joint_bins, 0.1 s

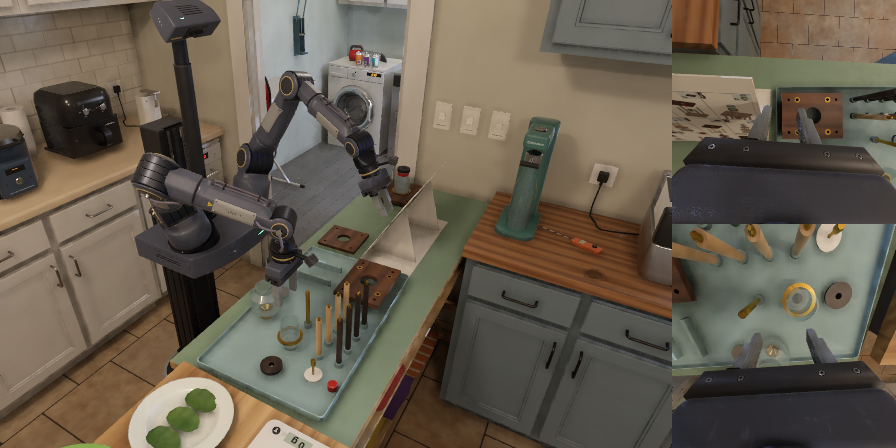R joints 29 39 39 89 -47 69 23, 513 -259 1015, 0 1 -100, 5 -100 -1, 63. L joints -23 34 -14 83 -24 41 21, 622 139 1114, 48 -1 -88, -4 -100 -1, 36. Torso joints 587. Base. Camera 1094 -1046 1817, -41 75 -51, 87 49 2

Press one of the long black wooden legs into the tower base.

128 128 128 128 128 128 128 147 126 137 133 119 129 129 125 83 128 128 128 128
